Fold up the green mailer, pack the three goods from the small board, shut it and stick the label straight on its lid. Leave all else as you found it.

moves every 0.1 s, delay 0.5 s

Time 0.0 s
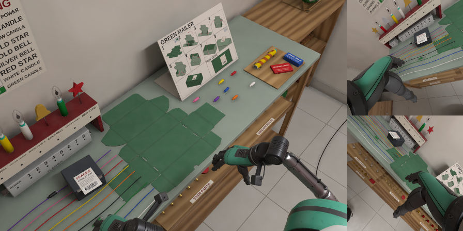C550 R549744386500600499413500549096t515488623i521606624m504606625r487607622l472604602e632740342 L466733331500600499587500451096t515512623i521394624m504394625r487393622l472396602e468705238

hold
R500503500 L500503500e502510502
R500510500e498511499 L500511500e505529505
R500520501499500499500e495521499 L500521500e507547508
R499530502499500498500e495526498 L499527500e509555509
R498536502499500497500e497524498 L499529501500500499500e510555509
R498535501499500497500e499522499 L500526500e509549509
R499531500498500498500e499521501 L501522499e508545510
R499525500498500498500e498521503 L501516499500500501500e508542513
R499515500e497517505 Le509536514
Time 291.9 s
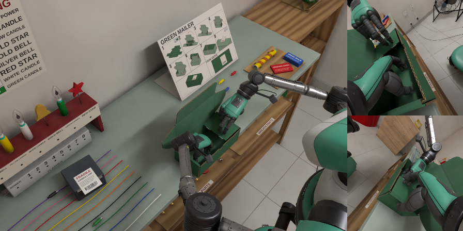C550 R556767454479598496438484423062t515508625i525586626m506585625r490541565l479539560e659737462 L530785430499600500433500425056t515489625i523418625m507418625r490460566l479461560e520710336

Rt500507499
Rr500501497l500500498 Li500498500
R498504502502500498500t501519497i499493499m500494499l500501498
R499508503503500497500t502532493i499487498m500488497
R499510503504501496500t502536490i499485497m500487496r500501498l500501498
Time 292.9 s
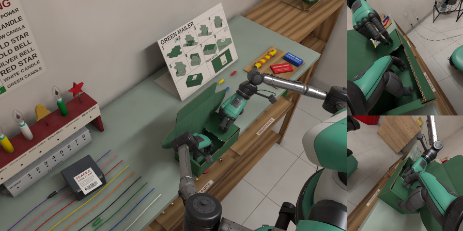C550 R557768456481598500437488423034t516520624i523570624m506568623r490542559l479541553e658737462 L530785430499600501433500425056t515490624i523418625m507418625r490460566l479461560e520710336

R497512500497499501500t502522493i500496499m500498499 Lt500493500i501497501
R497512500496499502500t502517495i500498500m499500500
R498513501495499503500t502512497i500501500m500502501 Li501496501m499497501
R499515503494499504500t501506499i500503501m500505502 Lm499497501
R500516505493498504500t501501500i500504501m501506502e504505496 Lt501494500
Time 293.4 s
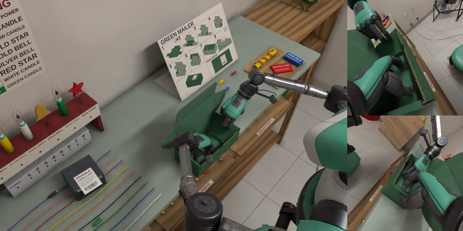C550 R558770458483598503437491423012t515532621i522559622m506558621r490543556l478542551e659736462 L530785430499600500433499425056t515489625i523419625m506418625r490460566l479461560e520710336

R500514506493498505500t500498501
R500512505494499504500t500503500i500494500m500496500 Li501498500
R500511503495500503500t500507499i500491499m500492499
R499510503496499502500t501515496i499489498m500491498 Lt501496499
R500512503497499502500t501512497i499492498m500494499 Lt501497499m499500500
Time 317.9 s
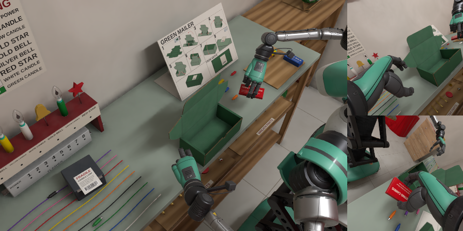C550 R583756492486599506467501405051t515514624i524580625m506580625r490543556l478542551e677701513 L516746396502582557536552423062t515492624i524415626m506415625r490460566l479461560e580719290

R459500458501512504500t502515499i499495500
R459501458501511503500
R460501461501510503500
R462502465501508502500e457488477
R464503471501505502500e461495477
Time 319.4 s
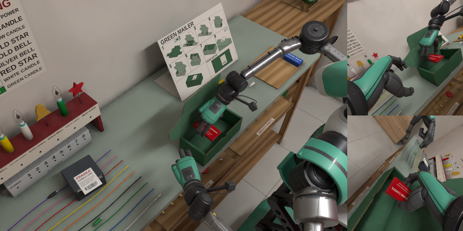C550 R535758446483597516433500426051t515514625i523580625m506580625r490543556l478542551e629691498 L516746396502582557536552423062t515492624i524415626m506415625r490460566l479461560e580719290

R499538501496500496500e493524496
R499536501496500496500e494524495
R500530501
R500520501
R501511500500500500500
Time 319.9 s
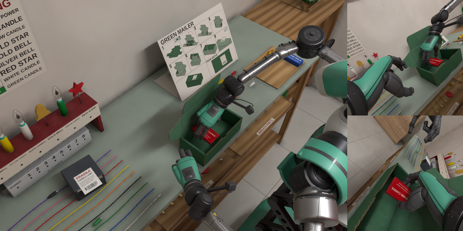C550 R533769447485598513433500426051t515514625i523580625m506580625r490543556l478542551e627700497 L516746396502582557536552423062t515492624i524415626m506415625r490460566l479461560e580719290

hold
hold
hold
R500500500t500507499i500497500m500495499
R500499500t500501500i500501500m500499500
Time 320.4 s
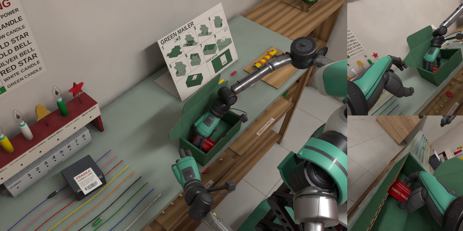C550 R533783447490599509433500426051t515514625i523580625m506580625r490543556l478542551e625708496 L516746396502582557536552423062t515492624i524415626m506415625r490460566l479461560e580719290

Rt500499500m500501500
R501496499t500499500i500502500m500502500
R502483498501500501500t500499500i500503500m500503500
R503469497502500502500t500498500i500503500m500503500
R504461497503500503500t500495500i500505500m500504500r500499504l500499501e506471505
R505460496503500503500i500503500l501498505e507470504
R505460496503500503500r500498507l500499504e506472502
R506462499503500503500m500501500l500499503e510477504
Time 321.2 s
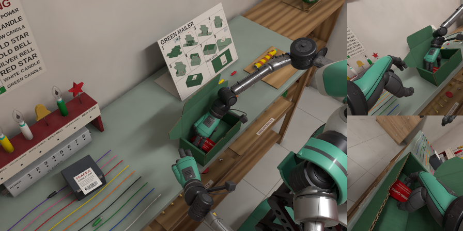C550 R533783447490599509433500426055t515512625i523582625m506582625r490543556l478542551e625708496 L516746396502582557536552423062t515492624i524415626m506415625r490460566l479461560e580719290

R519475513r500500503l500500502e523483513
R533487529500501500500r500500502e537491522
R541495539499501499500r500500502l500500502e547498526
R542497541e548503523
R542498540499500498500l500500502e551504520
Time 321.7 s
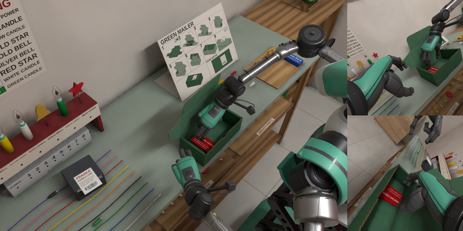C550 R535764446484598514433500426064t514507625i523586625m506586625r490541562l478540555e628695498 L516746396502582557536552423062t515492624i524415626m506415625r490460566l479461560e580719290

R542498540499501498500r500499501e552505516
R543497540l501500501e553506512
R543497540500501499500
R543498541l501499501
R542499541499501498500
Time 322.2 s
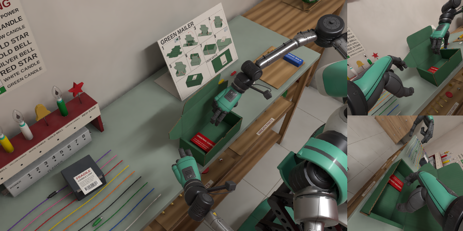C550 R554758463484598514432499426064t515507625i523586625m506586625r490541565l478540558e651691509 L516746396502582557536552423062t515492624i524415626m506415625r490460566l479461560e580719290

R541499541e549510497
R541500542e545506493
R540501542500501499500 Le501502500
R540501543
R540505543499501498500
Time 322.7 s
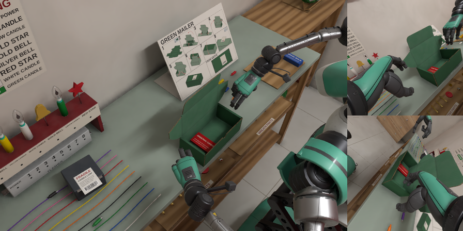C550 R575756483485598514431499428064t515507625i523586625m506586625r490540566l479539559e679696513 L516746396502582557536552423062t515492624i524415626m506415625r490460566l479461560e580719290

R539503545
R538505544499501498500
R538505544
R537505544
R537506544500501499500
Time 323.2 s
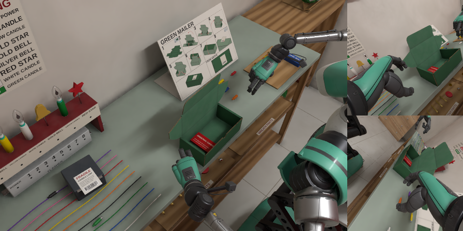C550 R593756502486598513430499428064t515507625i523586625m506586625r490540566l479539560e696699510 L516747396502582557536552423062t515492624i524415626m506415625r490460566l479461560e580720291

R537506544
R537506544499501498500
R537505543
R537505543500501499500
R537506543500501499500e496498504
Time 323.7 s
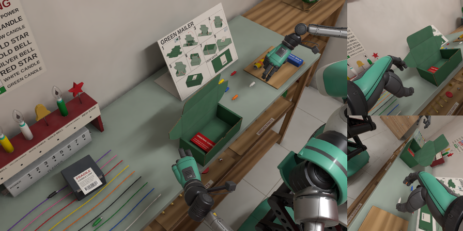C550 R614759526487598512429499429064t515507625i523586625m506586625r490540566l479539560e710703503 L516746396502582557536552423062t515492624i524415626m506415625r490460566l479461560e580720291

R537505544500501499500e491497505
R536504544500501499500e486498508
R537506543e481500511
R537507543500501498500e474501513
R534506541e468503514
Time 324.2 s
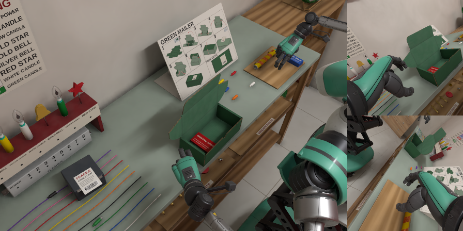C550 R631762546488599511428499430064t515507625i523586625m506586625r490540566l479539560e711704503 L516746396502582557536552423062t515492624i524415626m506415625r490460566l479461560e580719291

R521503526e475502511
R508502510
hold
hold
hold
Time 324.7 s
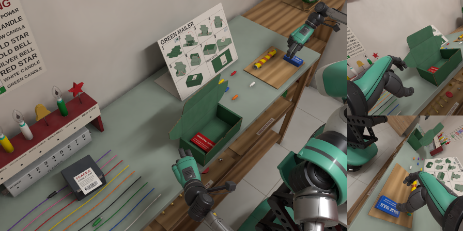C550 R652764570490599510427499432064t515507625i523586625m506586625r490540566l479539560e700704508 L516746396502582557536552423062t515492624i524415626m506415625r490460566l479461560e580720291

R501516504t500504500i500495500m500495500
R502531508500499500500
R501538507m500495500
R500533504t500504500i501498500
R500526501t501504500i500498500m500498500
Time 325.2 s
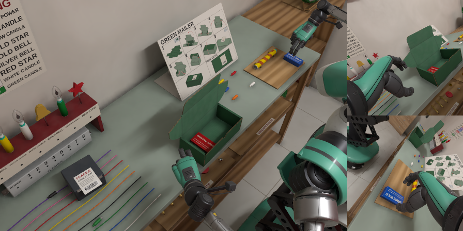C550 R654765573490599510427500432064t515507625i523586625m506586625r490540566l479539560e697704509 L516746396502582557536552423062t515492624i524415626m506415625r490460566l479461560e580720291

R501520500t501514499i500493500m500493499r500501498l500501498
R501511500t500501500i500499500m500499500r500501500l500501500
R500505500m500501500
Ri500502500r500500501l500500501
Rm500502500
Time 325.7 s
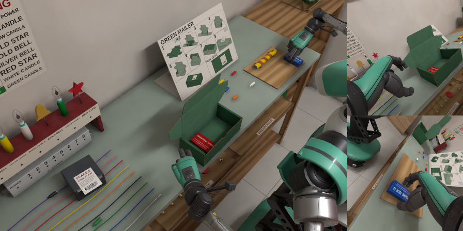C550 R654779575490599510428500431054t515512625i524581625m506581625r490540566l479539560e689710512 L516746396502582557536552423062t515492624i524415626m506415625r490460566l479461560e580720291

Rt500498500i501503500l500499500
R501503501t500505500i501496500m500495500
R501501501m500495500
R501500501
Rt500504500i500495500m500495500
Rt500504500m500495500
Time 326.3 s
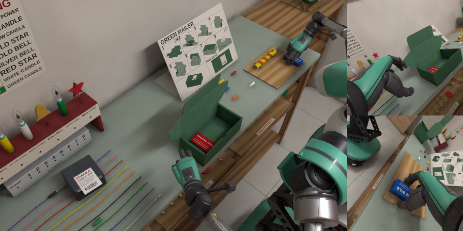C550 R654782575490599510428499431049t515515624i523579625m506580625r490541566l479540559e686713512 L516746396502582557536552423062t515492624i524415626m506415625r490460566l479461560e580720291

R501500500t500504500i500495500
Rt500499500m500501500
Ri500496501m500501500
Rt500505499i500499500m500498499
Rt501512498i499497500m500494499r500500498l500501498
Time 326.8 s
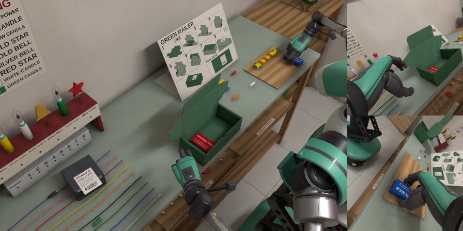C550 R654782575490599510428499431039t515520625i524576625m506574625r490541566l479539559e686713512 L516746396502582557536552423062t515492624i524415626m506415625r490460566l479461560e580720291

Rt501516497i499494498m500492498r500500497l501500497
R500497501t501515497i499493498m500492498l501501497
R499482500i499492498m500491498r500500497l501501497
R496465497r500500497
R487460485t501515497l500500498
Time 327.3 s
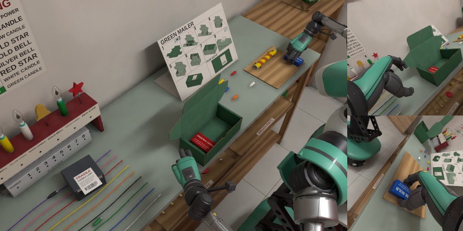C550 R654782575490599510428500431038t515520625i524573626m506573625r490541566l479539559e687713512 L516746396502582557536552423062t515492624i524415626m506415625r490460566l479461560e580720291

R477468472500499500500r500500497l500500498
R469479462
R464487458r500501497l500501498
R462492457
R462493456499499501500
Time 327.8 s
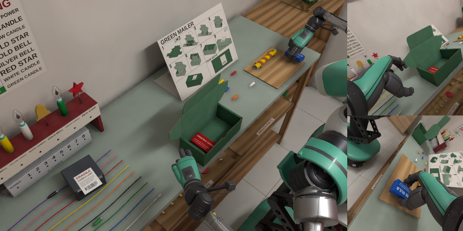C550 R652772573491599510428500431035t515522624i523572625m507572625r490540561l479540555e694707510 L516746396502582557536552423062t515492624i524415626m506415625r490460566l479461560e580720291

R463493456i500494499r499501498l500501498
R463492456499499500500
R463492456499499500500
R462493456
R463493456499499501500
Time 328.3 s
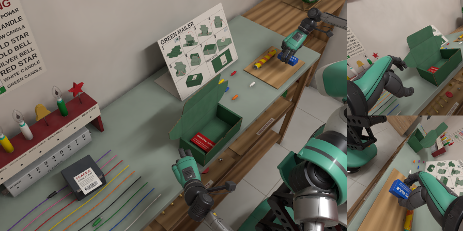C550 R637765555491599511428501430035t515522625i523572625m507572625r490541558l479541552e707705505 L516746396502582557536552423062t515492624i524415626m506415625r490460566l479461560e580720291

R463492456
R463492457500499501500e487495507
R462493457e483493508
R462493457500499501500
R462494457
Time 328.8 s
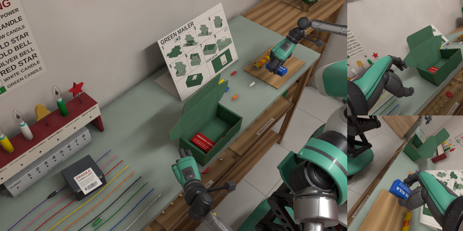C550 R618761532491599510429501429035t515522625i524572625m507572625r490542556l478542551e709704504 L516746396502582557536552423062t515492624i524415626m506415625r490460566l479461560e580720291

R462495457500499501500
R461495457501499502500
R460497458501499502500e465493509
R460498459501499502500e462492508
R460499460502499503500e460492506
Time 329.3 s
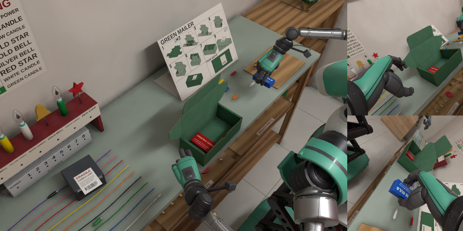C550 R599758510490599510430500428035t515522625i524572625m507572625r490542556l478542551e701702508 L516746396502582557536552423062t515492624i524415626m506415625r490460566l479461560e580719290

R459500460502499503500e456492503
R458499460502499503500
R458500460502499503500
R460502463502499503500
R462502467502499503500e457494492
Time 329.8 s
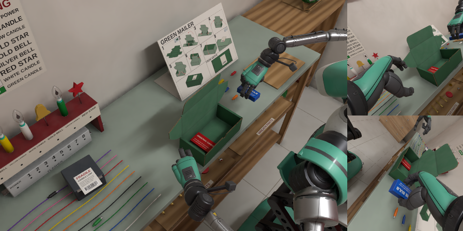C550 R577757487488598512432500427035t515522625i524572625m507572625r490542556l478542551e680699513 L516746396502582557536552423062t515492624i524415626m506415625r490460566l479461560e580720291

R464503473
R469504478
R480503487
hold
hold
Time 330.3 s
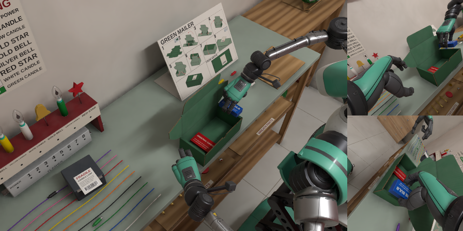C550 R559757470484598515433500426035t515522625i524572625m507572625r490542556l478542551e661697512 L516746396502582557536552423062t515492624i524415626m506415625r490460566l479461560e580719291

R501499501500500501500
hold
R499507501
R498520503499500499500
R498532504498500498500e494515499
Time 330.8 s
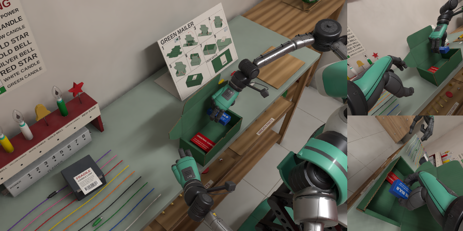C550 R548758462483597516433500426035t515522625i524572625m507572625r490542556l478542551e646696508 L516746396502582557536552423062t515492624i524415626m506415625r490460566l479461560e580720291

R498537503497500496500e492517498
R498538502496500496500e491520497
R499537501496500496500
R500532501497500497500
R500525501
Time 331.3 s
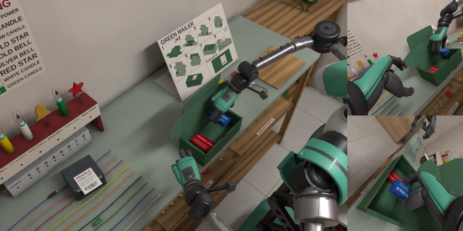C550 R548763462483597515433500426035t515522625i524572625m507572625r490542556l478542551e646698508 L516746396502582557536552423062t515492624i524415626m506415625r490460566l479461560e580720291

R500515500
R500506499
hold
hold
R500501500
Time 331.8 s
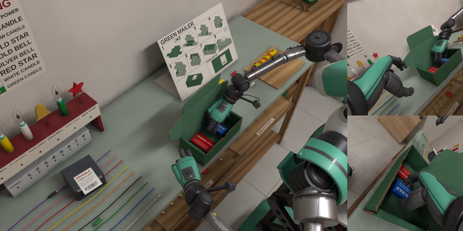C550 R547781463490599509433500426035t515522625i524572625m507572625r490542556l478542551e642708507 L516746396502582557536552423062t515492624i524415626m506415625r490460566l479461560e580720291

Rt500512498i500496500m499494498r500501500
R500499500t500504499i500499500m500498499
R500498500t500499500i500501500m500501500r500499500
Rt500499500i500501500m500501500r500499500
R500496500t500498500i500502500m500502500
R502484498501500501500t500498500i500503500m500502500
R504469497502500502500t500494500i500506500m500506500r500500501l500499501e505479503
R504461496503500503500r500499504l501497503
R504460496503500503500l500499504
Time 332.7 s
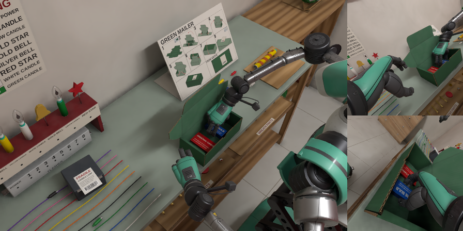C550 R547784463489599509433500426037t515521625i524573625m506572625r490542556l478542551e642710507 L516746396502582557536552423062t515492624i524415626m506415625r490460566l479461560e580720291

R504462496503500503500t500499500r500499507l500499503
R507463499502501502500l500500506
R519474513500508501500r500500504e525482507
R533486527498515500500r500500502e543485511
R542494536497519500500r500500502e553491511
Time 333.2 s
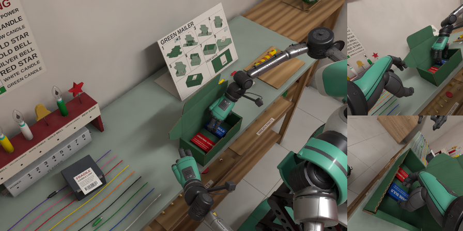C550 R548773462487598512433500426048t515515625i524578625m506578625r490541557l478541552e644703508 L516746396502582557536552423062t515492624i524415626m506415625r490460566l479461560e580720291

R543496538497519500500e556497508
R542496538497519499500e555501504
R541495539497519499500e557503500
R540498540497520499500e554504496
R538498543497520499500
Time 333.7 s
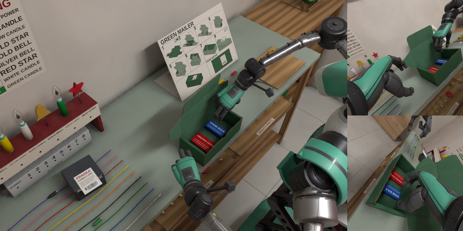C550 R555759466485598515426499433050t515514625i524579625m506579625r490540565l478539559e655695511 L516747396502582557536552423062t515492624i524415626m506415625r490460566l479461560e580720291

R536500545497520499500
R533501547497519499500
R530502548497519499500
R527503550497519499500
R525504551497519499500
